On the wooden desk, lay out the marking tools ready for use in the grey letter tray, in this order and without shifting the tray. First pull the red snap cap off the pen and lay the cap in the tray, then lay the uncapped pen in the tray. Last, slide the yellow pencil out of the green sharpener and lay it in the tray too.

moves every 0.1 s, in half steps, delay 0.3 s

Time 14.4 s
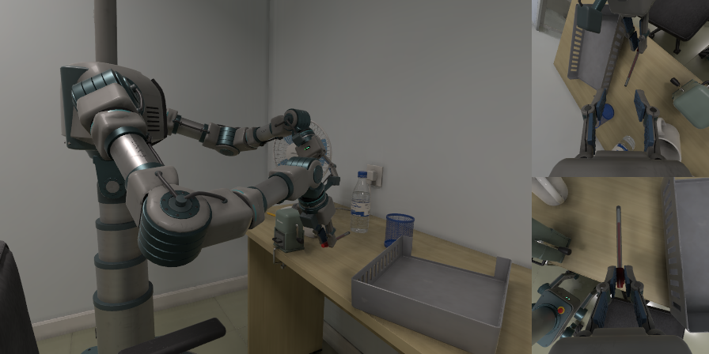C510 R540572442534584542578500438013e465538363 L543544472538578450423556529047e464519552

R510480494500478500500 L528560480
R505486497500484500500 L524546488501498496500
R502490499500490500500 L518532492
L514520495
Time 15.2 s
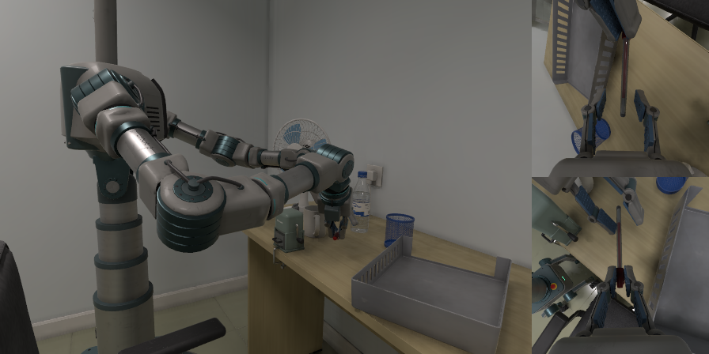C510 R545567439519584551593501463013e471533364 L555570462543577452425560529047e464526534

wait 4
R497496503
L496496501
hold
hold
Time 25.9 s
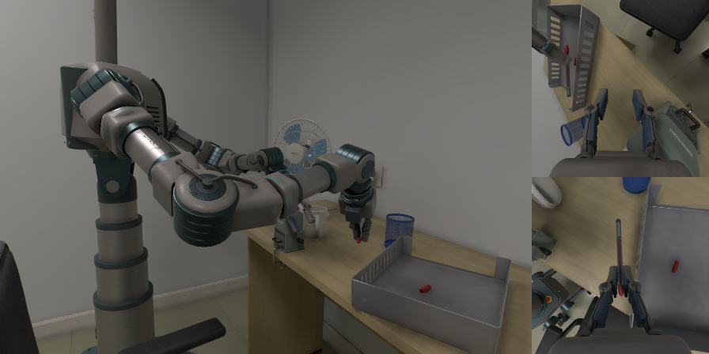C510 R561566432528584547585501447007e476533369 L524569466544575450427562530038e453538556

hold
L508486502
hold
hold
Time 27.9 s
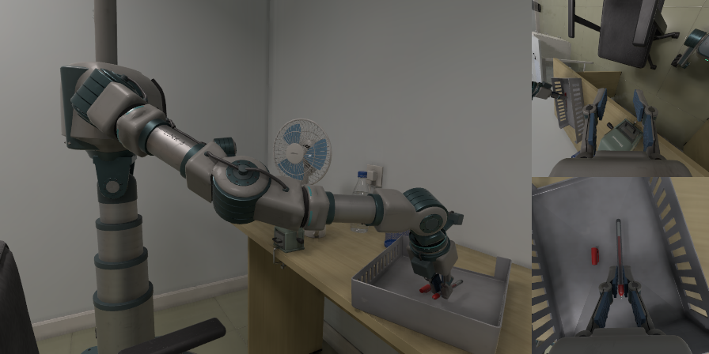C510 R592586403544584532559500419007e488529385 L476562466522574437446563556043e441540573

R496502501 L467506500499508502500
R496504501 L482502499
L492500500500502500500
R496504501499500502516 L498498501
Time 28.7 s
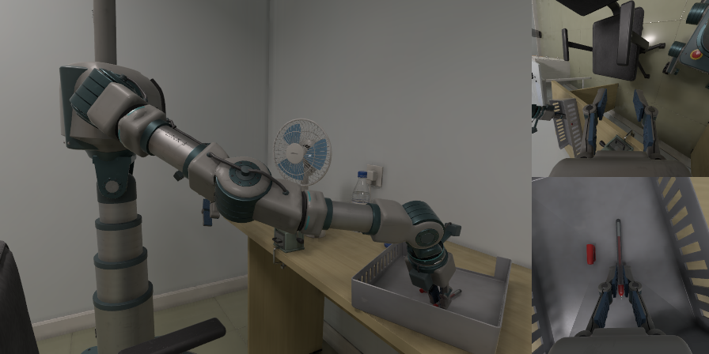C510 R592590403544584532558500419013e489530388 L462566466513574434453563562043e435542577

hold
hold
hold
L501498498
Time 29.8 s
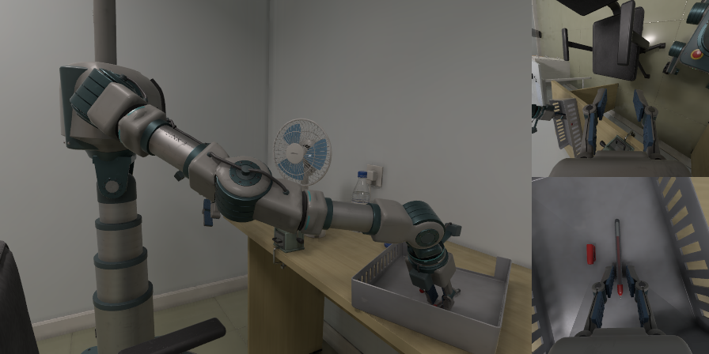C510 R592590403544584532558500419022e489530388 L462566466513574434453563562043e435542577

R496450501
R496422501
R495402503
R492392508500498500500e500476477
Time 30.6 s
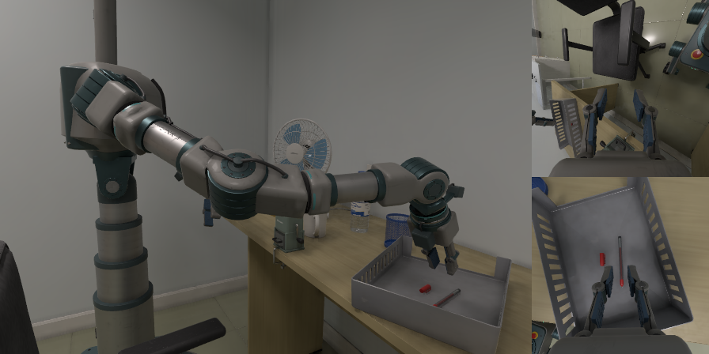C510 R591568404544584532559500419023e487525380 L462566466513574434453563562043e435542577

R427476582499468498500
R426486586499466498500
R424492588496464499500 L498498501
R424492588496464499503
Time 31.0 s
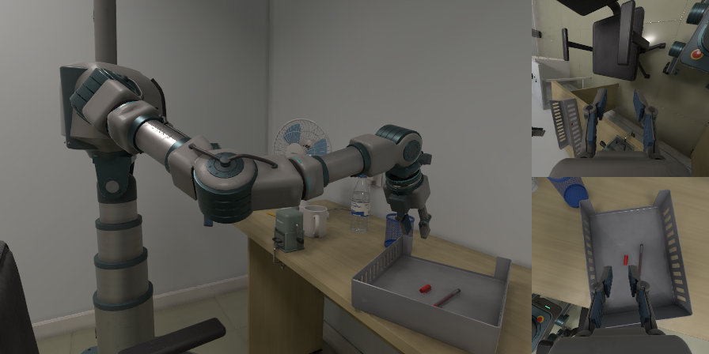C510 R580555417540584537572497430026e484525373 L462566466513574434453563562043e435542577

R424490588499464498500
R424492588499464498500
R424492588499464498500
R424490586499464498500
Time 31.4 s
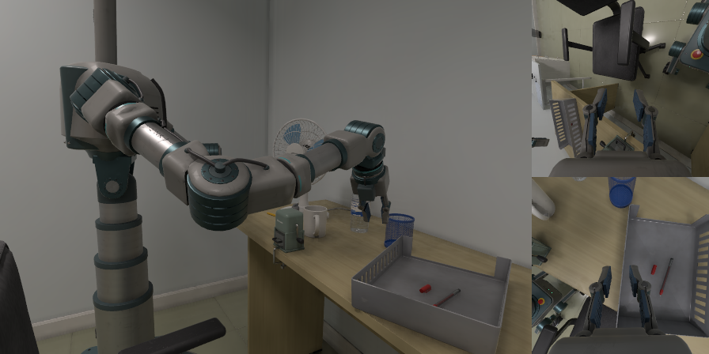C510 R564554435532584544586493450029e481527371 L462566466513574434453563562043e435542577

R424492586499464498500
R424490588497464497503e513518538
R424490588497464497500
R426490586499464498500
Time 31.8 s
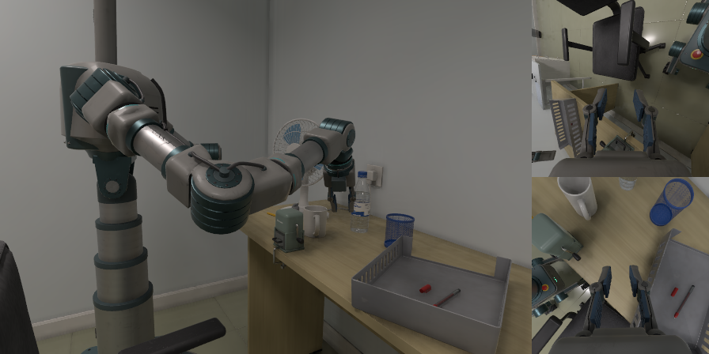C510 R549553453522584549596491474029e481529374 L462566466513574434453563562043e435542577

R425492584499464498500
R425490584497464497500
R424490586497466497500
R426490586497466497503
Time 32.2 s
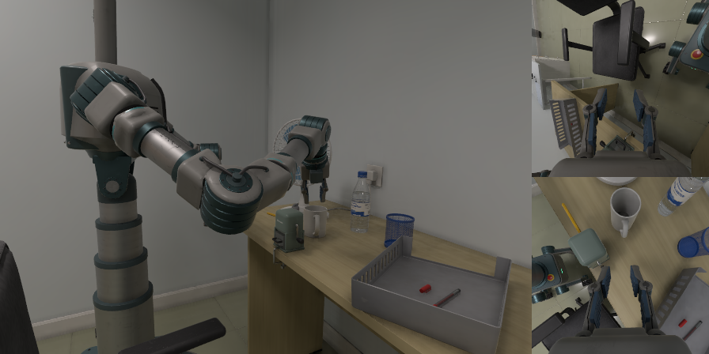C510 R533552472510585551599488500032e484532382 L462566466513574434453563562043e435542577

R425492584497466497500
R427494582499468498500
R432506578499470498500
R443520570499474498500e500516564
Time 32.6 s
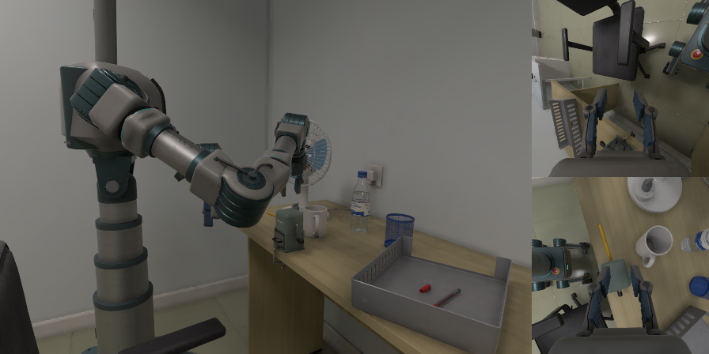C510 R518551490499587550596486526035e489534394 L462566466513574434453563562043e435542577

R465542549499482498500
R485560527501490498500
R501566511
R508562502
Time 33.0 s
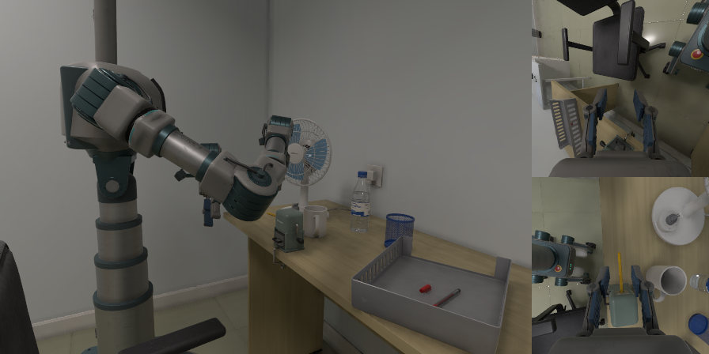C510 R505554506491588547588485545035e491535408 L462566466513574434453563562043e435542577

R509552498500500500500
R507540498
R504524499
R501514498
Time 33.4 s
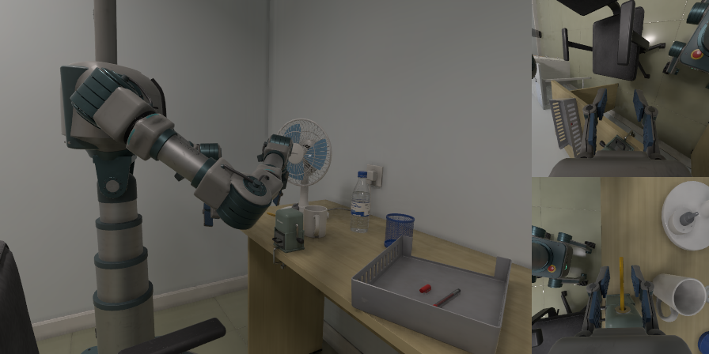C510 R506569509490588547587485548035e488540410 L462566466513574434453563562043e435542577

R499506498
hold
hold
hold
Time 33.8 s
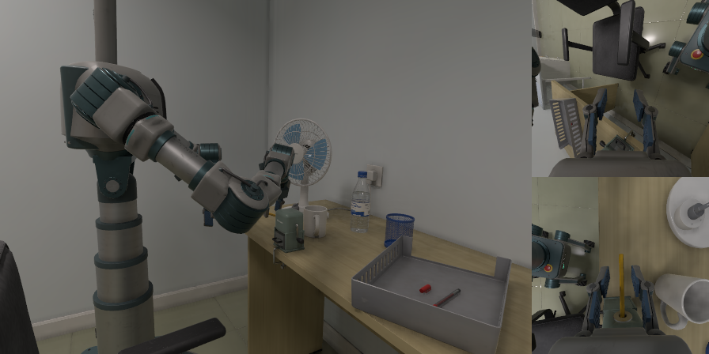C510 R507574508490588547587485548035e486542410 L462566466513574434453563562043e435542577

hold
hold
R501496498
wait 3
R500498500500502500490
R500498500500502500464
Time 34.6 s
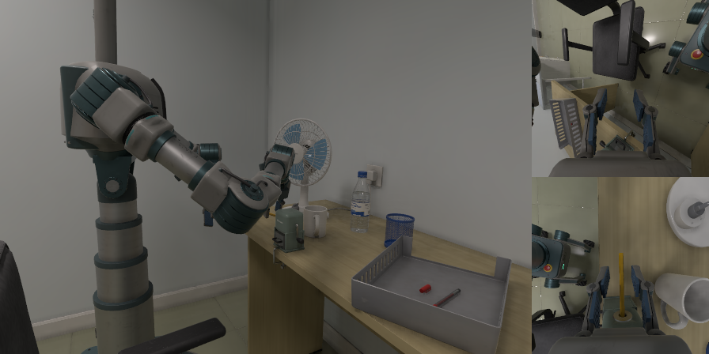C510 R507574508490588547587485548035e486542409 L462566466513574434453563562043e435542577

hold
R498496499
hold
hold
R497498505
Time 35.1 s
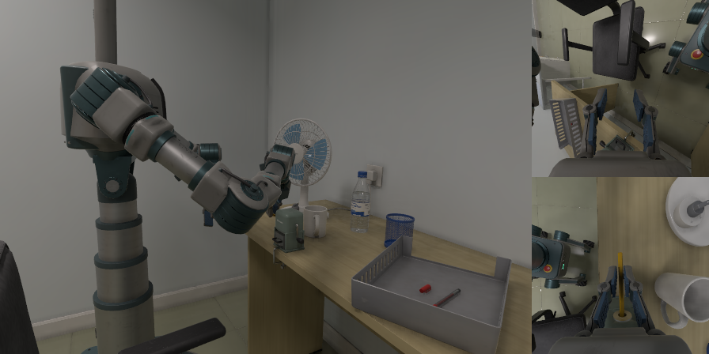C510 R507574508490588547587485547007e486542409 L462566466513574434453563562043e435542577

R493498511
R486498521
R481500532
R477500540
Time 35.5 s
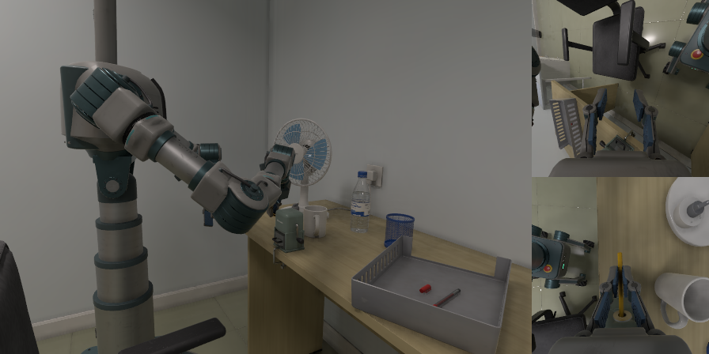C510 R507574508490588547587485547006e486542410 L462566466513574434453563562043e435542577

R475500541502502499500
R479500534
R485500527
R489498520500500500500
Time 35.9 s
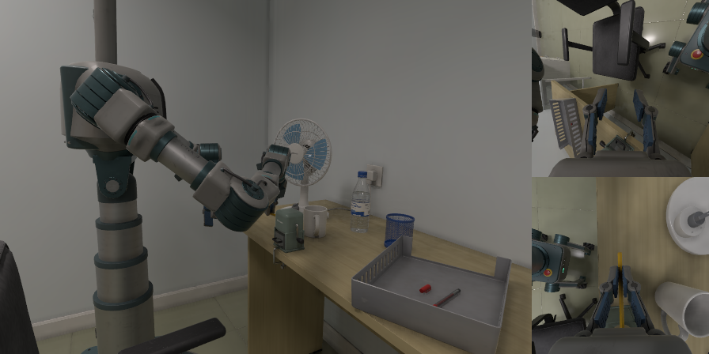C510 R504575515490588547587485547006e486543415 L462566466513574434453563562043e435542577

R491498510
R495498503
hold
hold
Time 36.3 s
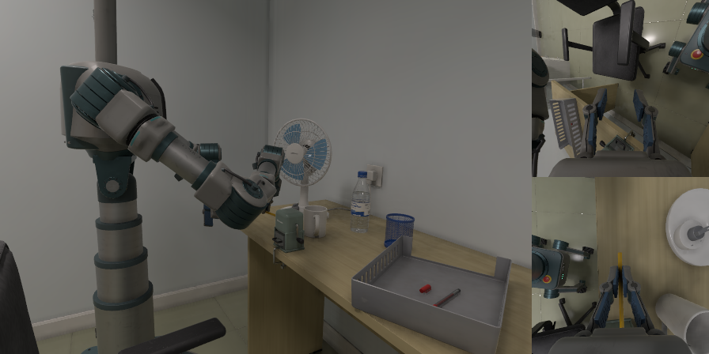C510 R501575521491588548587484546006e485544420 L462566466513574434453563562043e435542577

R498486499e500502506
R498470499
R498448499
R501426498
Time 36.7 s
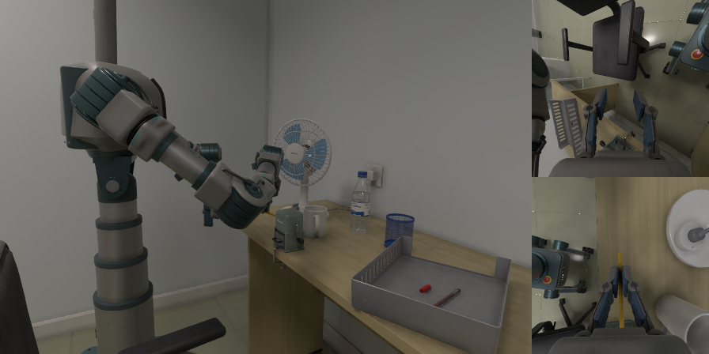C510 R500575522491588547587484546006e485544421 L462566466513574434453563562043e435542577

R502406492
R510402484500504500500
R531428459501512502500
R552462433501522504500
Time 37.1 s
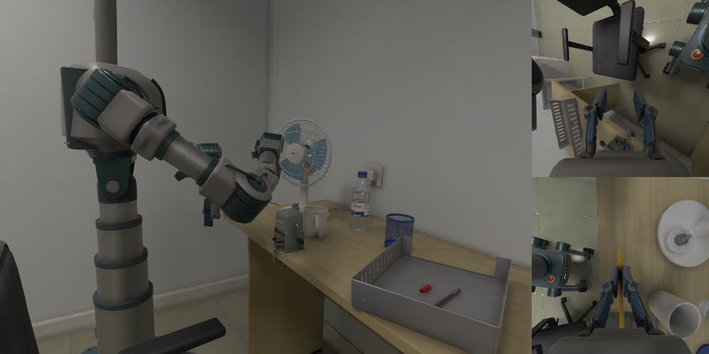C510 R500563522491587548587484546006e488541422 L462566466513574434453563562043e435542577

R567490418503528505500e497504433
R570504415503528505500e489508431
R570508413503528505500e487506431
R570508413501530502500
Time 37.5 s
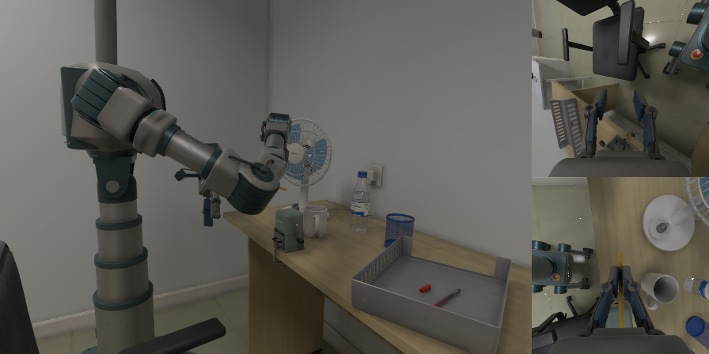C510 R509550512495587550592485535006e492534416 L462566466513574434453563562043e435543577

R570510415501530502500
R569508417501530504500
R569508417503532505500
R568508414503532503500
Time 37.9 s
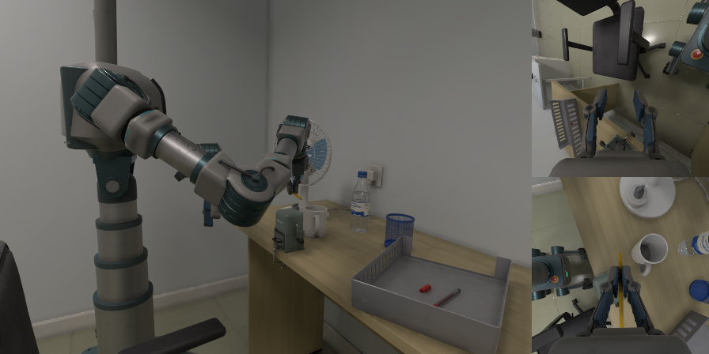C510 R524552493503586552598487514006e489536401 L462566466513574434453563562043e435542577

R568508414501530502500
R569506417501530502500
R569508417503530505500
R569508417503530505500
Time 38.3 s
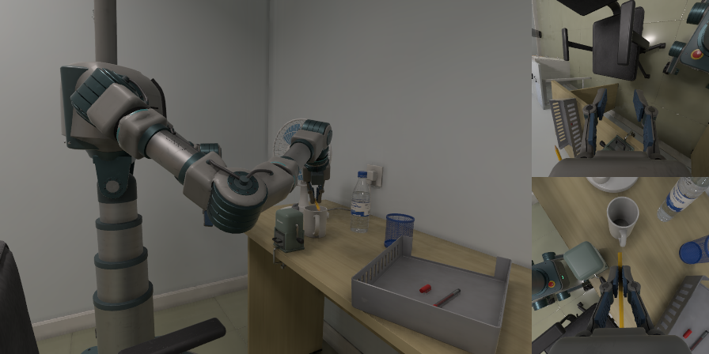C510 R539554474513585552599491491006e486535388 L462566466513574434453563562043e435542577

R569506417501532502500
R567508416501532502500e495496486
R567506416501530502500
R567508416501530502500
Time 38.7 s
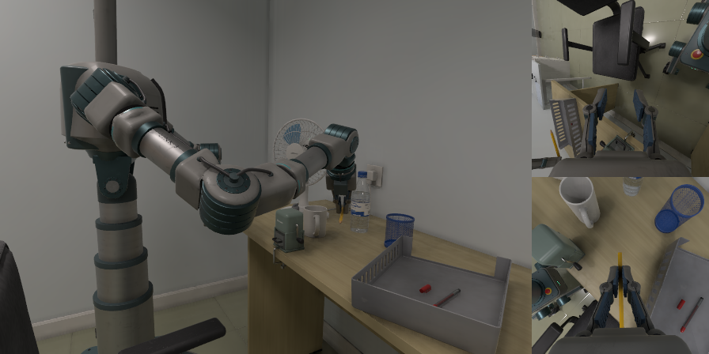C510 R554557456520584550595495470006e484532381 L462566466513574434453563562043e435542577

R569508419501530502500
R566512420501528502500
R557532432501524502500
R542554449500518500500
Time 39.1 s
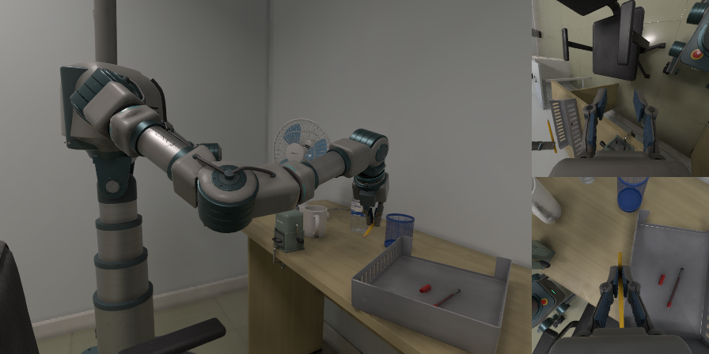C510 R569559437529584546586498449006e483530378 L462566466513574434453563562043e435542577

R523572475498510499500
R506582493498504499500
R498584501
R495578505
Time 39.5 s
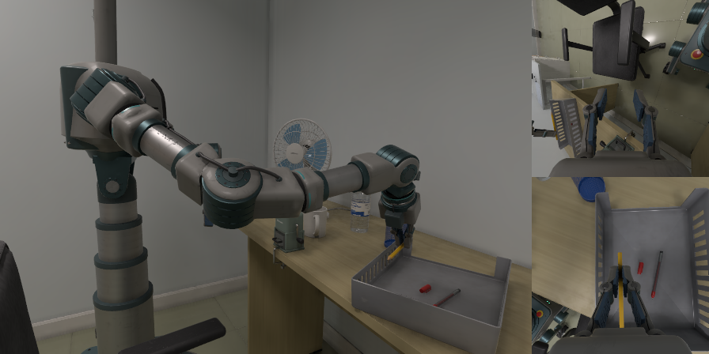C510 R580566424534584543578501437006e485529379 L462566466513574434453563562043e435542577

R497558505
R495538503
R496520501
R497510503
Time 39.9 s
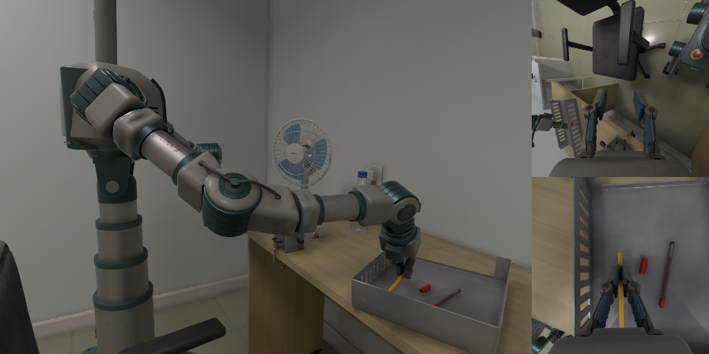C510 R581586423534584542577501436006e484534383 L462566466513574434453563562043e435542577

R497502503
R497500503
hold
R498500501500500500518
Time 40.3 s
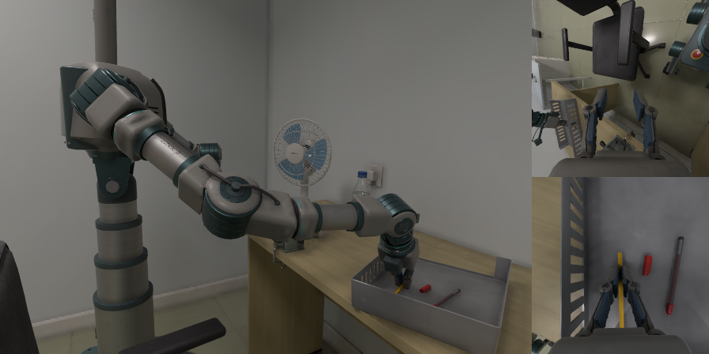C510 R581591423535584542576500436006e484536385 L462566466513574434453563562043e435542577

hold
hold
hold
hold
hold
